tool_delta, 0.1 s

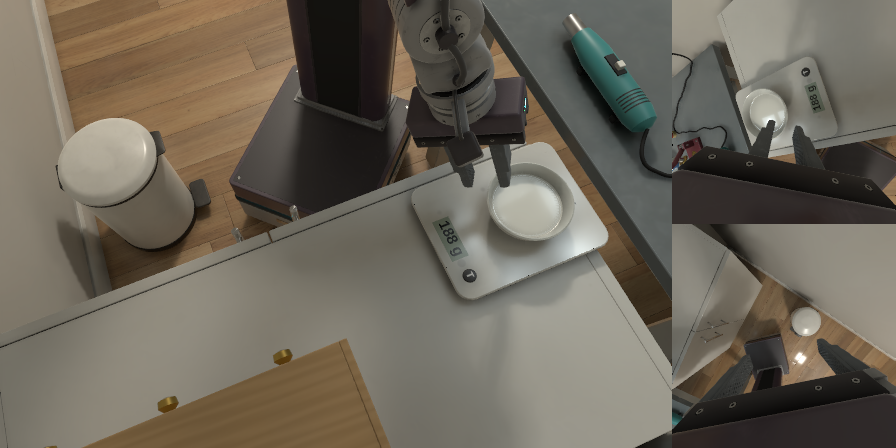R -486 281 472, 0 100 0, -92 0 39, 110. L 161 547 283, 37 93 -9, -90 38 20, 32. Camera 646, -3 93 37, 100 4 0

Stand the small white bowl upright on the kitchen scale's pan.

R500500500500500500500 L500495464500499500500
